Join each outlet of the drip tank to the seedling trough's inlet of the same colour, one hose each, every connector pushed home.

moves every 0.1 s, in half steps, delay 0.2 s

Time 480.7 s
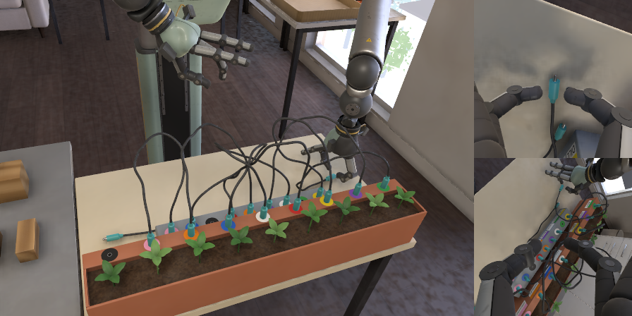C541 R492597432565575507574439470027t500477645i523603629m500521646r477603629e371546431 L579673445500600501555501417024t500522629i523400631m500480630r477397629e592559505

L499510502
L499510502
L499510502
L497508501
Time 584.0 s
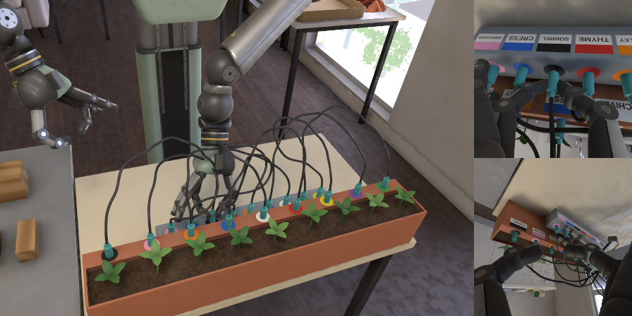C541 R427616398545587481540499592024t500478629i523601631m500520631r477602629e338557458 L497656389503582443598510519006t500512644i523418644m500488646r477422645e543553468

hold
L501500503
hold
L501502503502500501500
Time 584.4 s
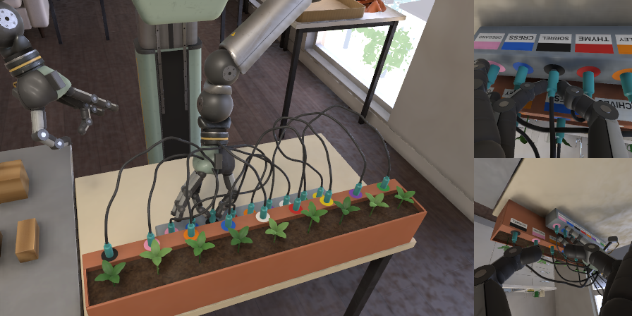C541 R427617398545587481540499592024t500478629i523601631m500520631r477602629e338557458 L497656389503582443598509519006t500512644i523418644m500488646r477422645e543552468

L501506503
L501512503
L501516503
L501518503
L501518503
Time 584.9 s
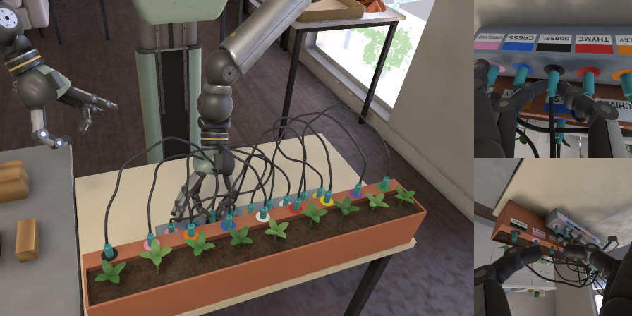C541 R427616398545587481540499592024t500478629i523601631m500520631r477602629e338557458 L497656389503582444598510520006t500512644i523418644m500488646r477422645e543553468

L501520503
hold
L501518504
hold
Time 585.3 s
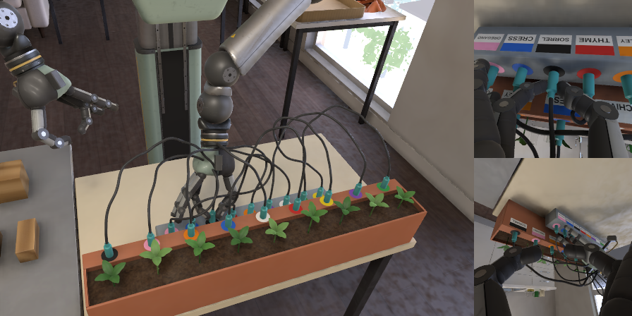C541 R427616399545587481540499592024t500478629i523601631m500520631r477602629e338557458 L497657389503582443598510520006t500512643i523418644m500488646r477422645e543554468

hold
L501504503t500476487i500499499m500538476r500498499
L501506504t500488495i500491494m500522489r500488494
L502502505t500503500i500483489m500501498r500483490
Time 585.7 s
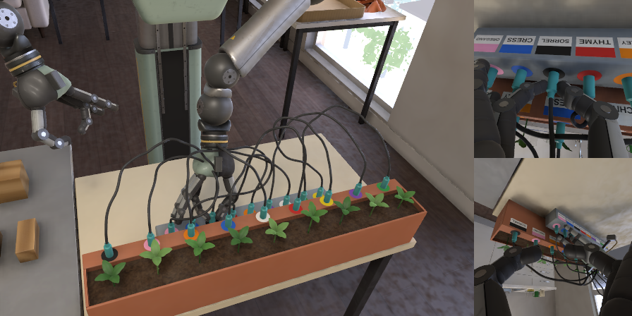C541 R427617398545587481540499592024t500478629i523601631m500520631r477602629e338557458 L497657389503582443598510520006t500512643i523418644m500488646r477422645e543554468

L502498507t500509502i500482487m500494501r500483490
L501494504t500509502i500487490m500493501r500486490
L500490506t500509502i500493494m500494501r500484487
L497486509t500507501r500483486
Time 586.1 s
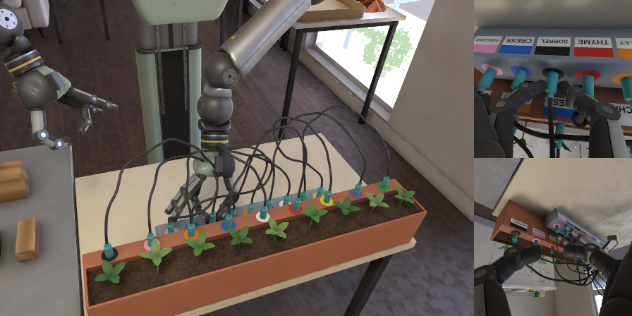C541 R427617398545587481540499592024t500478629i523601631m500520631r477602629e338557458 L497658389504583444598509520014t500516644i523402633m500484646r477410639e543554468

L495484513t500505500m500499500r500481484
L491484525t500504500m500501500r500481483
L487486538t500502500r500482483
L485496550t500499500r500499499
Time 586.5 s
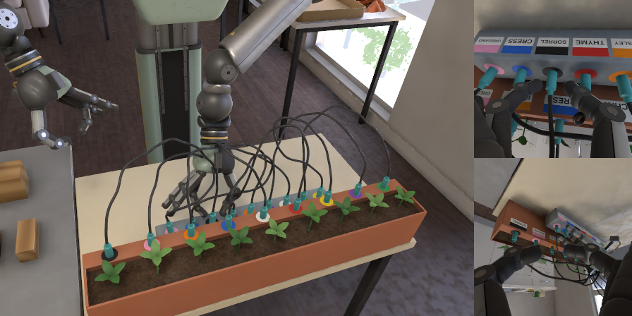C541 R427617398545587481540499592024t500478629i523601631m500520631r477602629e338557458 L496655391504583444598509520026t500523645i523397629m500479647r477398630e543553468

L481506555t500497500r500505505e498500499
L478516562r500505505e494506498
L477524564t500497500e492512499
L475524570e487514495
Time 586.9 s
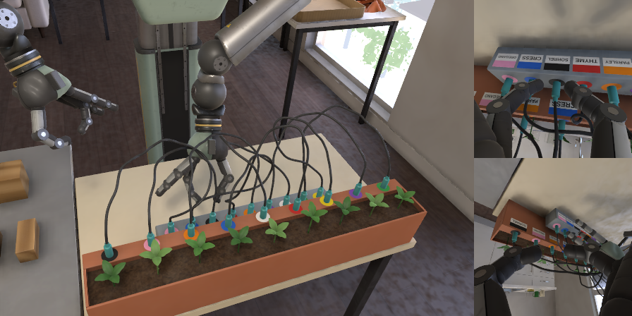C541 R427617398545587481540499592024t500478629i523601631m500520631r477602629e338557458 L491656403503583444598510519024t500522645i523397629m500481647r477395627e545551468

L473518575r500501501
L472508579
L473500575
L480496557e480504495
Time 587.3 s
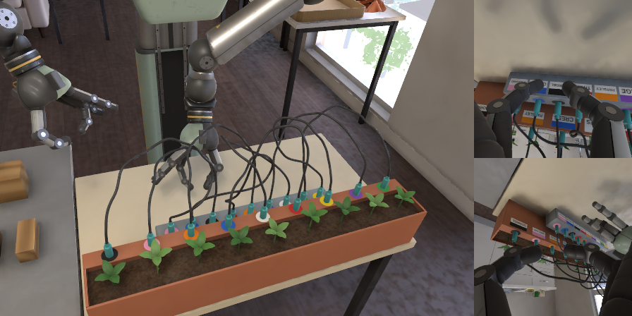C541 R427617398545587481540499592024t500478629i523601631m500520631r477602629e338556458 L485660419503583444598510519022t500521645i523397629m500481647r477397629e542554467

L486496540e482500498
L495496520500500500500
hold
hold
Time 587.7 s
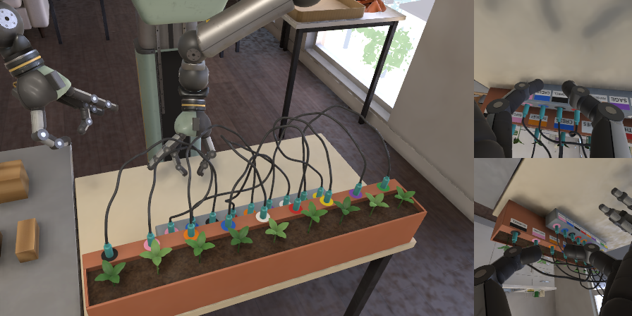C541 R427617398545587481540499592024t500478629i523601631m500520631r477602629e338557458 L481660428503583444598510519022t500521645i523397629m500481647r477397629e540555467

hold
L512492508500502500500t500502500m500499500
L529484514503504499500t500505500m500495500
L553470523504504499500t500508500m500492500
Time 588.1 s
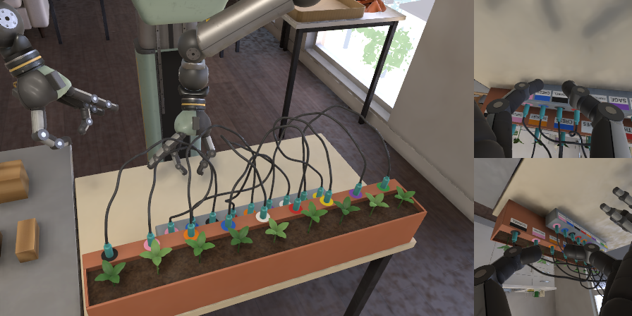C541 R427617398545587481540499592024t500478629i523601631m500520631r477602629e338557458 L482660428502583444598510519022t500521645i523397629m500481647r477397629e540555467

L570460531504506499500t500511500m500490500e573454528
L583452536504508499500t500512500m500489500e589444542
L587448537506508500500t500513500m500488500e596446553
L587450537506508500500e598454564
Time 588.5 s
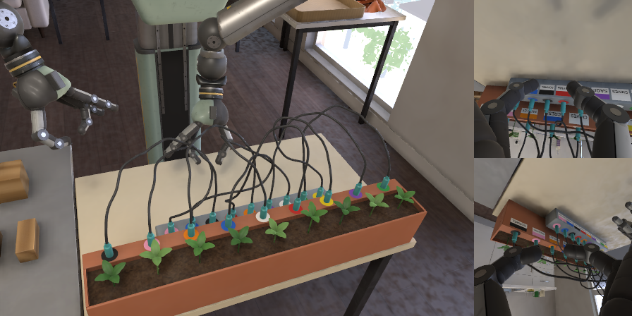C541 R427617398545587481540499592024t500478629i523601631m500520631r477602629e338557458 L496651434500585447599509514042t500530645i523397629m500471647r477397629e556545473

L589450538507508498500e598456577
L589450538507508498500e596458589
L589450538507508498500e591464598
L587450537506508500500e583472608
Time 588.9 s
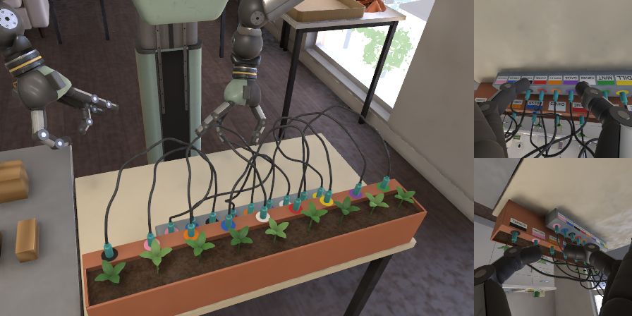C541 R427617398545587481540499592024t500478629i523601631m500520631r477602629e338557458 L513642442498587451599508509058t500539645i523397629m500463647r477397629e572537485

L587450537506508500500e582492618
L589450538507508498500e577512625
L589450538507508498500e561510623
L590450538507508498500e545504624
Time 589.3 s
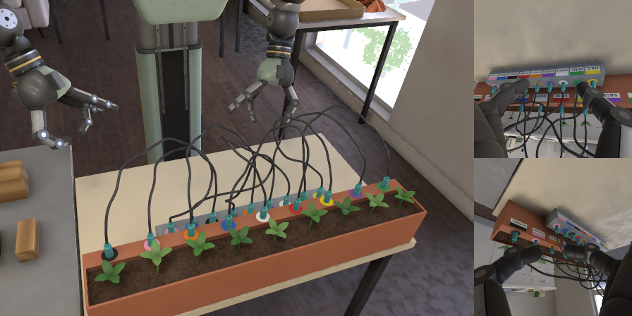C541 R427616398545587481540499592024t500478629i523601631m500520631r477602629e338557458 L531631450495589455600508503059t500539645i523397629m500462647r477397629e591531510

L587450537507508498500
L581452535507506498500
L576456531505506498500
L560468523504504499500
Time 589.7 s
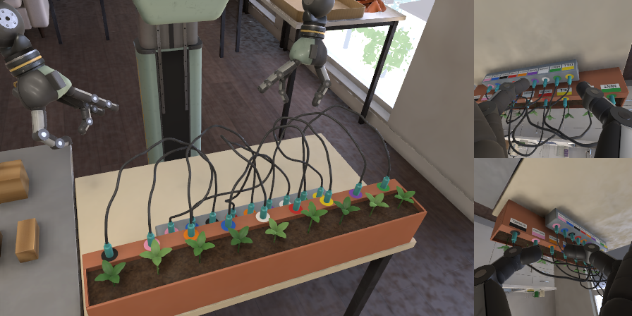C541 R427617398545587481540499592024t500478629i523601631m500520631r477602629e338557458 L550620458492591460600507497059t500540645i523397629m500462647r477397629e602534538

L541478517504502499500
L518488509
hold
L499498502
